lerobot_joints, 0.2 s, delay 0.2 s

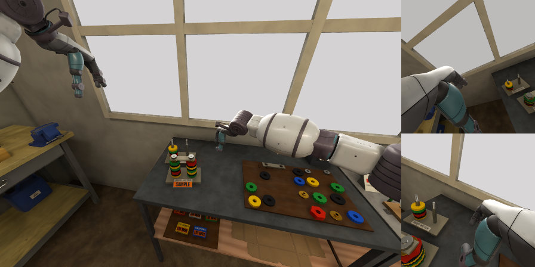R joints 98 34 -88 88 60 -52 63, 847 -14 176, -2 29 -96, 100 10 1, 33, tips 23 21 138, 23 95 141, 9 54 93. L joints 93 63 -36 102 66 -104 34, 669 461 531, 0 0 -100, -99 -17 0, 119, tips 22 14 152, 30 -130 154, 6 -130 154. Torso joints 523. Base. Camera 173 9 661, 85 9 -52, 10 -99 0
{"right_j1.pos": 97.6, "right_j2.pos": 33.7, "right_j3.pos": -88.1, "right_j4.pos": 88.1, "right_j5.pos": 59.7, "right_j6.pos": -51.8, "right_j7.pos": 63.0, "right_grip.pos": 28, "right_thumb_x.pos": 23.3, "right_thumb_y.pos": 20.9, "right_thumb_z.pos": 138.5, "right_index_x.pos": 23.3, "right_index_y.pos": 95.0, "right_index_z.pos": 140.7, "right_middle_x.pos": 8.6, "right_middle_y.pos": 54.3, "right_middle_z.pos": 92.8, "left_j1.pos": 93.4, "left_j2.pos": 63.4, "left_j3.pos": -35.5, "left_j4.pos": 102.3, "left_j5.pos": 66.3, "left_j6.pos": -104.0, "left_j7.pos": 33.8, "left_grip.pos": 100, "left_thumb_x.pos": 21.5, "left_thumb_y.pos": 13.7, "left_thumb_z.pos": 151.9, "left_index_x.pos": 29.9, "left_index_y.pos": -129.6, "left_index_z.pos": 153.6, "left_middle_x.pos": 5.8, "left_middle_y.pos": -130.1, "left_middle_z.pos": 154.5, "t1.pos": 523.3, "forward.pos": 0.0, "left.pos": 0.0, "turn_left.pos": 0.0}

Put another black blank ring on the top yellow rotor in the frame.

{"right_j1.pos": 94.6, "right_j2.pos": 43.2, "right_j3.pos": -88.8, "right_j4.pos": 92.5, "right_j5.pos": 59.1, "right_j6.pos": -48.2, "right_j7.pos": 61.5, "right_grip.pos": 28, "right_thumb_x.pos": 23.3, "right_thumb_y.pos": 21.0, "right_thumb_z.pos": 138.6, "right_index_x.pos": 23.1, "right_index_y.pos": 95.7, "right_index_z.pos": 140.6, "right_middle_x.pos": 8.6, "right_middle_y.pos": 54.3, "right_middle_z.pos": 93.0, "left_j1.pos": 93.5, "left_j2.pos": 63.3, "left_j3.pos": -35.5, "left_j4.pos": 102.3, "left_j5.pos": 66.3, "left_j6.pos": -104.1, "left_j7.pos": 33.7, "left_grip.pos": 100, "left_thumb_x.pos": 21.5, "left_thumb_y.pos": 13.7, "left_thumb_z.pos": 151.9, "left_index_x.pos": 29.9, "left_index_y.pos": -129.6, "left_index_z.pos": 153.6, "left_middle_x.pos": 5.8, "left_middle_y.pos": -130.1, "left_middle_z.pos": 154.5, "t1.pos": 522.8, "forward.pos": -0.2, "left.pos": 0.0, "turn_left.pos": 0.0}
